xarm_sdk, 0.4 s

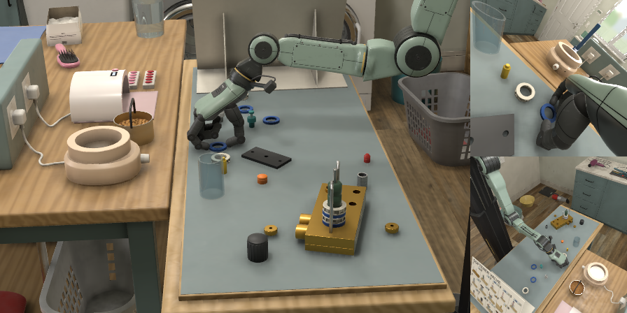R 612 -169 10, 0 0 -100, 100 -9 0, 23, tips 22 26 128, 23 84 130, 8 52 89, -13 49 79. Base. Camera 1059 1447 808, -26 -86 -44, -95 31 -3
arm.set_servo_cartesian([612.0, -168.8, 9.8, 180.0, 0.2, 84.7])
arm.set_gripper_position(166)
arm.move_thumb(21.9, 26.3, 128.5)
arm.move_index(22.6, 83.8, 129.9)
arm.move_middle(8.1, 52.0, 89.3)
arm.move_ring(-13.3, 48.6, 79.2)
base.move(0.0, 0.0, 0.0)

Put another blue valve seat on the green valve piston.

arm.set_servo_cartesian([612.0, -168.8, 9.1, 180.1, 0.2, 84.7])
arm.set_gripper_position(48)
arm.move_thumb(21.8, 29.8, 127.5)
arm.move_index(22.6, 80.6, 129.2)
arm.move_middle(8.1, 52.1, 82.1)
arm.move_ring(-13.2, 49.7, 73.0)
base.move(-0.1, 0.0, 0.0)
